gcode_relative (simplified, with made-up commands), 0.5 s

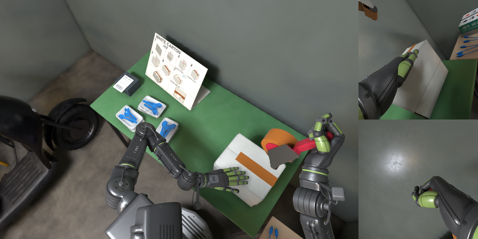R 543 -121 737, 40 86 31, 90 -43 4, 0, tips 36 65 102, 21 42 64, 5 41 64, -10 36 61, -23 34 59. L 376 -33 182, 30 -24 -93, -71 60 -38, 30, tips 56 -104 74, 27 -144 97, 4 -153 102, -18 -145 97, -40 -123 85. Base. Camera 110 -99 1311, 29 36 -89, 68 -73 -7

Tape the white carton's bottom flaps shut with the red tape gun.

T1 G91 G1 X-0.4 Y0.0 Z0.1
T2 G91 G1 X-0.6 Y0.7 Z-20.8 A0.0 B0.0 C0.0 S18.8
T2 M100 (index) 0.7 1.0 0.3
T2 M100 (little) -0.1 -1.6 -1.2
